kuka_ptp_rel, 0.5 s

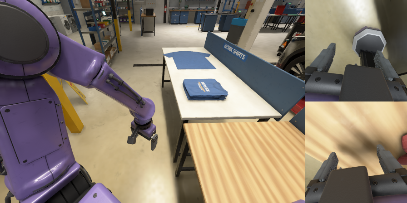R joints 127 59 31 134 67 70 -132, 355 -233 877, 0 0 -100, 0 -100 0, 94. L joints 169 9 0 136 -6 -39 21, 361 259 982, 0 0 -100, 0 -100 0, 94. Torso joints 764. Base. Head 34 40. Camera 121 48 1489, 63 43 -64, 56 -83 0

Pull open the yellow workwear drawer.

R: PTP_REL {A1 -0.08, A2 -0.09, A3 0.07, A4 -0.07, A5 0.06, A6 -0.02, A7 0.01}
L: PTP_REL {A1 -0.09, A2 0.03, A3 -0.03, A4 -0.08, A5 -0.01, A6 -0.01, A7 -0.03}
SET_base({forward 0.0, left 0.0, turn_left -17.59})
